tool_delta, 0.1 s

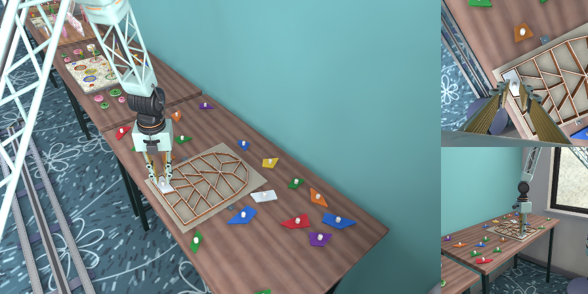R -222 808 750, 0 100 0, 100 0 4, 29. Base. Camera 863, 0 66 75, 100 0 0

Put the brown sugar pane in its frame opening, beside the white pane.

R510500488500500495501
